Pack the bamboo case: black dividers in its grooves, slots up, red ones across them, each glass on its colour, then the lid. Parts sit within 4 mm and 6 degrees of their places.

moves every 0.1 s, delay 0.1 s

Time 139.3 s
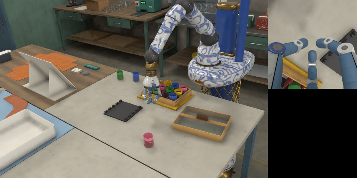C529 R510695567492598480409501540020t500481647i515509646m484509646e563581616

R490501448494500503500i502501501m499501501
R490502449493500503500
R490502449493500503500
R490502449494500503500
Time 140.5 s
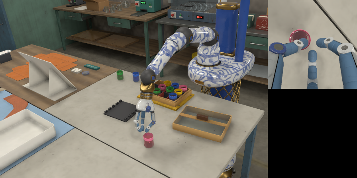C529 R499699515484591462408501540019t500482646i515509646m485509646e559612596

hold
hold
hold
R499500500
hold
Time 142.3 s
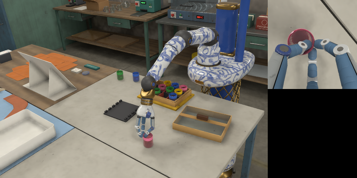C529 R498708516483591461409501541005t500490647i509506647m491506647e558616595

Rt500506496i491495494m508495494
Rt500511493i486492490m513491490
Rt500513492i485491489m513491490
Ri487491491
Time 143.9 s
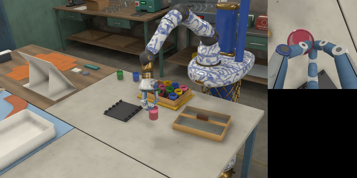C529 R509684543499591458400502505000t500491646i507504645m494504645e557583622

R515500552501481498500
R514500552501482498500m509490493
R514500552501482499500
R514500552501482499500e497490532
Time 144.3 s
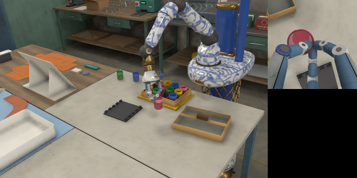C529 R516684563510591460402502481000t500491646i507504645m494504645e556577634

R512500552502482498500e498492531
R511500553502483498500
R511500553501483499500
R512501552501483499500
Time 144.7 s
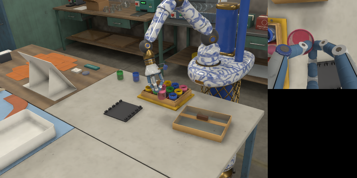C529 R524684589522591466412504453000t500491646i507504645m494504645e557572650

R510507551501484499500i489490491m508489493
R507513546501485499500
R505520530501490499500
R502523512501496500500
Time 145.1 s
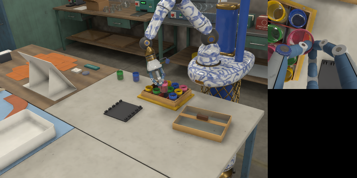C529 R529688609530591471424504435000t500491646i507504645m494504645e556572658

R500515503
R500505500
hold
hold
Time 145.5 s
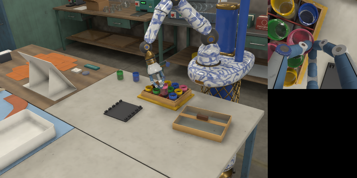C529 R529693611530591473426504433000t500491646i507504645m494504645e554574658

R501507500500500501500t500514492i490490492m507489494
R502515500499500501500
R501519499499500501500
R500520500
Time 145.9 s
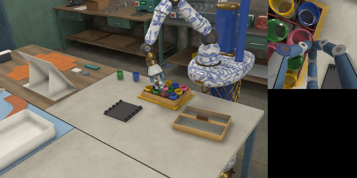C529 R529698610529591472426503433000t500491646i507504645m494504645e551576658

R500517500
R500512500
R500508500
R500504500t500511495i493492495m506493496
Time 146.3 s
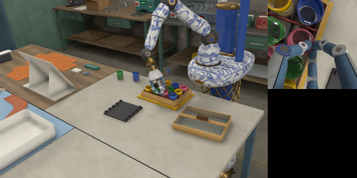C529 R529704610529592472426503433000t500491646i507504645m494504645e547580657

Rt500504498i497497498m502497498
Rt500499500i501500500m499500500
Rt500499500i501501500m499501500
Rt500498500i501501500m498501500
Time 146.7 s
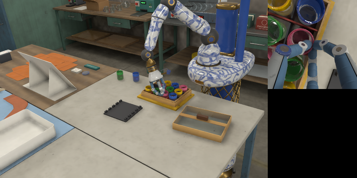C529 R529705610529592472426503433002t500490647i508504646m493504645e547580657

Ri502501500m498501500
Rt500498499i502501499m497501500
hold
Rt500498500i502501501m497501501
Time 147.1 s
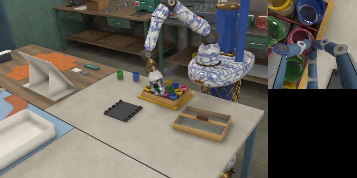C529 R529705610529592472426503433007t500487646i510506645m491506645e547580657

Ri502501502m497501501
Ri502501502
Ri502501500m498501500
Rm499501500
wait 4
R501499500
hold
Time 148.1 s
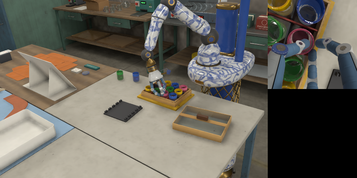C529 R529705610529592472426503433014t500486646i513508646m487507646e547580657

hold
hold
R500486500
R499472501t500496500i503501500m497502500
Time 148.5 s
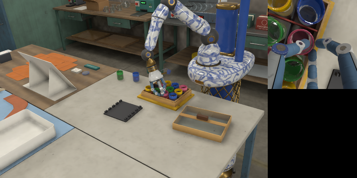C529 R529702610529592472426503433014t500486646i513508646m487507646e549578657

R493470509501504501500t500491500i508504500m492505500
R484475518502510502500t500486500i512507500m488507500
R477484526503514502500t500483500i515509500m485509500
R473494532504516503500t500484500i514508500m486508500
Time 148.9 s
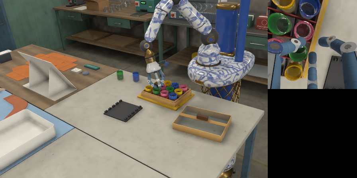C529 R525692616524593471419502441034t500474646i522512646m479512646e555572659

R472499535505517503500t500490500
R473499536506518503500
R474499538506518503500
R475500539506518502500
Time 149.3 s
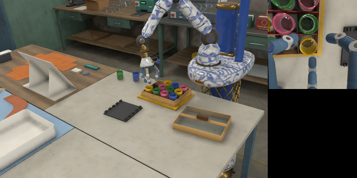C529 R511691634511596474405503468060t500462646i533519646m467519646e557571663

R477500540506517502500
R478500541506517502500
R479500541506518502500
R480501541506518501500
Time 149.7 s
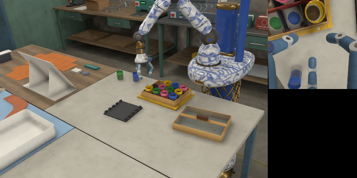C529 R503692651504598480400502492061t500462646i533519646m467519646e557571665

R481503542506517500500
R483506543507517500500
R484507544507517500500
R486508543506517500500
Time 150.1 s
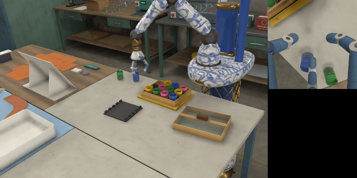C529 R495694670500599489402502519061t500462646i533519646m467519646e554574667

R487509543506518499500
R489509542506517499500
R492507534505513499500
R495505525504510499500
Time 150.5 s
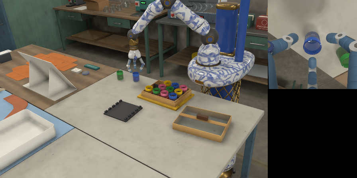C529 R490698691501600497411502546061t500462646i533519646m467519646e547581671

R497503513
hold
R501500500501500500500
hold
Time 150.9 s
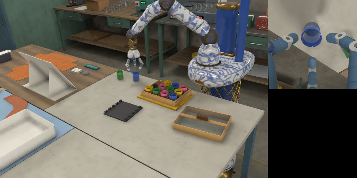C529 R489698695501600499413501550061t500462646i533519646m467519646e546583671

hold
R500506499
R501513498t500502500i498499500m502499500
R501517498t500503500i497498500m503498500
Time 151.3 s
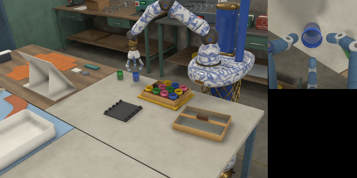C529 R490700694501600500413501550060t500462646i533519646m467519646e545583671

R500516499t500508498i490495498m510494498
R500512500t500504500i497499500m503498500
R500507500t500504501i497499501m503498501
Rt500503501i498499501m502499501
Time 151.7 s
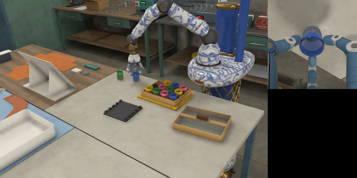C529 R490707694502600500413501550048t500468646i528516646m473516646e542587671

Rt500504501
Rt500505498i494497498m506497498
Rt500512495i486491494m515491493
R501498500500501501500t500516493i480488491m521487490
R502486498500502500500t500514495i483490493m518488492
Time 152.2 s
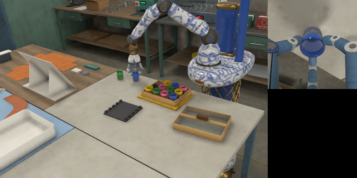C529 R490707694501600500413501550041t500471646i524514646m475515646e543587671

R504471495500503500500
R508462488500506500500
R513459481500510500500i484491493m517489493e525472487
R517463475500514499500
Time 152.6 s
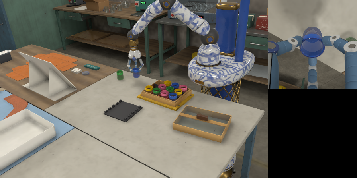C529 R492696691501600500416501555041t500471646i524514646m475515646e548580668

R520472471500516499500t500516494i481490492m520487491
R521484468500517499500t500520492i477487488m524485487
R522494468500517499500m525484487
R522498468500517500500i477487488
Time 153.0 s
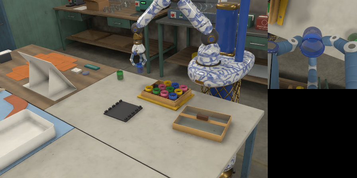C529 R501684677501600500434500575040t500472646i524514645m475515646e561568658

R521499469500518500500
R522499469499518499500
R522500468499517499500
R522500468500517499500
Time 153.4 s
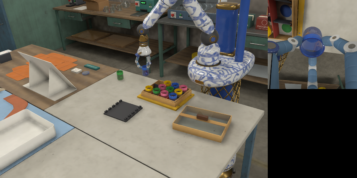C529 R509683664501600500454501589040t500472646i524514645m476515646e567565653

R521502468500518500500
R521507469500517500500
R519513472500515499500
R511519482500510499500
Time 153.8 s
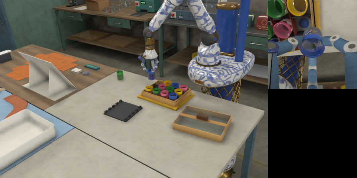C529 R519686648501600500482500598040t500472646i524514645m476515646e573562644

R504522494499504500500
R501514499
hold
hold
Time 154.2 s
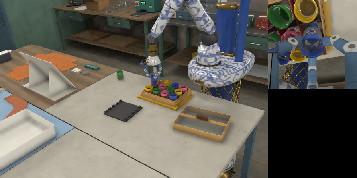C529 R521693645501600499488501599040t500472646i524514645m476515646e569565643

hold
R499508500
R499516500501500499500
R499520500
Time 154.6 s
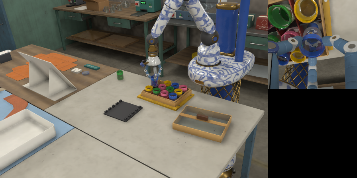C529 R521694645501600499488501599040t500472646i524514645m476515646e568565642

R500520500t500520491m524483486
R500516500
R500512500
R500507500
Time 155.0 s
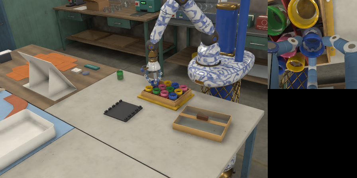C529 R521703645502600500488500599040t500472646i523514645m475514646e561570641

R500504500t500515494i482490492m519487491
R500502500t500505499i494496498m507495498
Rt500499500i501500500m499500500
Rt500499500i501501500m499501500
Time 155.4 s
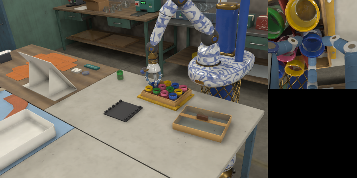C529 R521705645502600500488500599041t500471646i524514645m475514646e560571641

R500501500t500499500i501501500m499501500
Rt500498500i502501500m499501500
Rt500496500i503502500m497502500
hold
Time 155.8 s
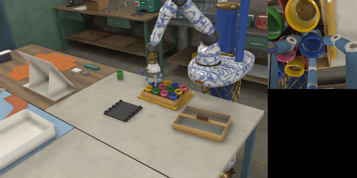C529 R521705645502600500488500599048t500468646i526516646m472516646e559572641

Ri503502500
R500494500t500499500i503501500m498501500
R500481501t500499500
R494474507t500496500i504502500m497502500
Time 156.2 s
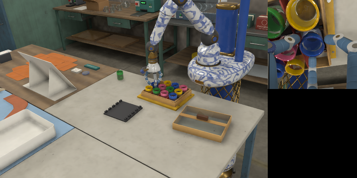C529 R521701645502600500488500599054t500465646i530517646m470518646e562569641

R481478519i503502501
R468487529
R462495534
R462500535i501500500m499500500
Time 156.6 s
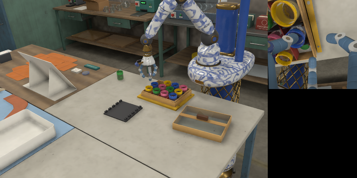C529 R509695657502600500488500599061t500462646i533519647m467519646e559570646

R462501536500501501500e476516519
R462501536
R463501535
R463501534
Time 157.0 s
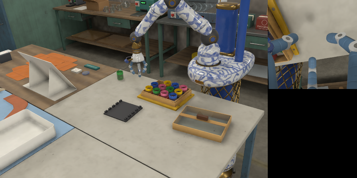C529 R495695671502600500489501599061t500461646i533519647m467519646e551576652

R462501535
R462502536
R462502535
R462502534
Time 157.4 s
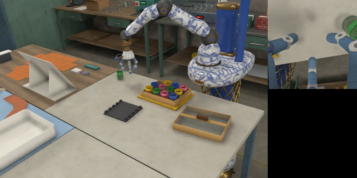C529 R478696688502600500489501599061t500461646i533519647m467519646e541587661

R463503534500501502500
R466505532
R473505525
R481504516
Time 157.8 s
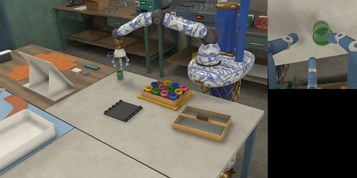C529 R463698703501600499490501599061t500461646i533519647m467519646e533604671

R491502507
hold
hold
R501505500
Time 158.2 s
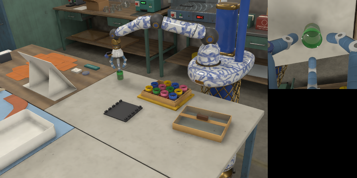C529 R460699706501600499490501599061t500461646i533519647m467519646e530611675

R502512500t500502500i498499500m502499500
R501516500i496498499m504498499
R500516500t500508498i489494497m510494497
R500512500t500504500i497498500m503498500
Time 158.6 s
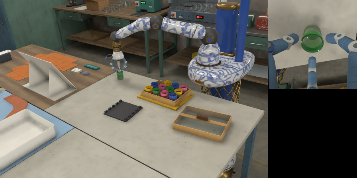C529 R460705706500600500490501599053t500465646i529517646m471517645e530614676

R501507500t500503501i497499501m502499501
R500503500t500502502i499499502m501499502
Rt500504501i497498501m503498501
Rt500504499i496498499m504498499
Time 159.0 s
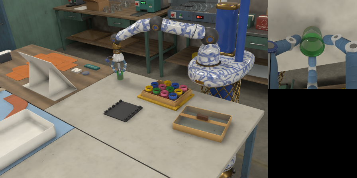C529 R460707706500600500490501599047t500468647i527515647m473515647e529615676

Rt500511496i487493495m513493495
R501497500t500513495i484491493m516491493
R503485498t500511496i486491494m514492494
R506471496
R513461492
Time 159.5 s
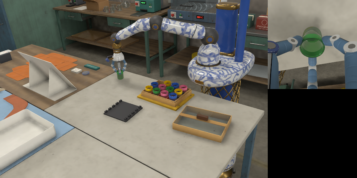C529 R461703705500600500490501599041t500471646i524514646m475515646e531609674

R520458487
R528463481
R535472477t500514495i483490492m516489493
R540484474500499499500t500520492i475486487m524485488
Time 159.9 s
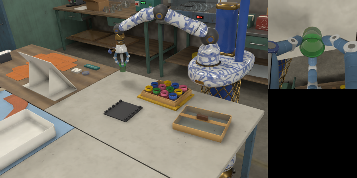C529 R471686698499600500490500599041t500471646i524514646m475515646e541588666

R543494472t500521491i474486486m525485486
R544498472
R544499472
R544500471
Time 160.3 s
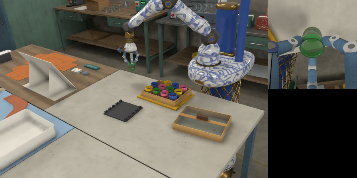C529 R489683686499600500489500599040t500471646i523514646m475514646e554574658

R543500471
R544500472
R544499472
R544499472
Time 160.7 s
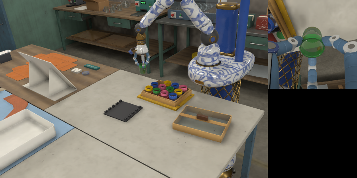C529 R508683672500600500489500599040t500471646i523514646m475514646e567564653

R543501472
R541507473499499499500
R536514475
R523520485
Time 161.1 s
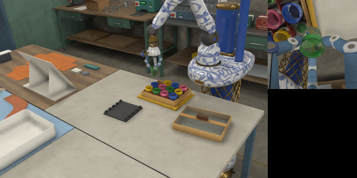C529 R527686660500600500488500599040t500471646i523514646m475514646e578559651

R509522494500500499500
R501514499
Ri476485487m525484487
hold
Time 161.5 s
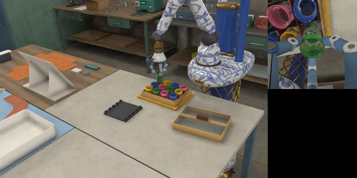C529 R531693657501600500488500599040t500471646i523514646m475514646e574561649

hold
R500500500
hold
R500504499
R500511499500500499500e488505501
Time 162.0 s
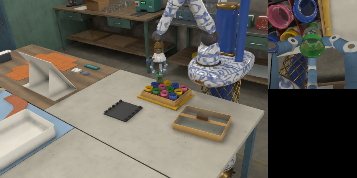C529 R531693657500600500488500599040t500471646i523514646m475514646e573562649

R500518499e483509500
R499521500e481511499
R500519500e483510500
R500514500e487508501
